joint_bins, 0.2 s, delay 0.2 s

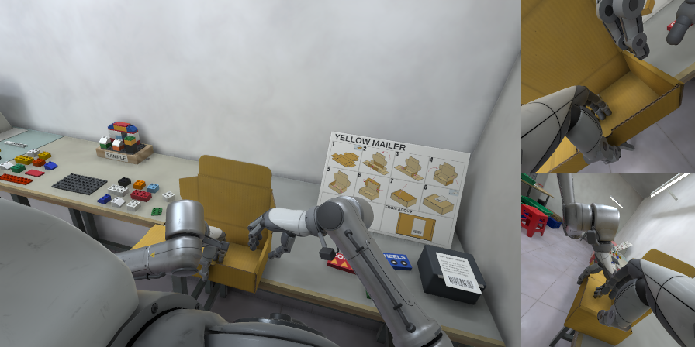R joints 22 44 -20 122 87 -68 -33, 525 -139 919, 5 34 -94, 14 93 34, 30, tips 15 28 134, 25 74 135, 7 74 135, -12 75 132. L joints 31 15 -57 113 6 -102 68, 519 -9 822, -10 0 -99, -99 1 10, 59, tips 12 -13 134, 25 -89 135, 7 -88 135, -11 -89 131. Torso joints 731. Base. Camera 4 -243 1437, 84 20 -50, 26 -96 6

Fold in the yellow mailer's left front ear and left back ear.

138 120 111 129 95 121 160 122 128 125 128 128 130 128 128 131 128 128 130 129 128 128 128 129 128 127 128 163 128 128 128 128 128 128 128 128 128 128 128 128 128 128 128 128
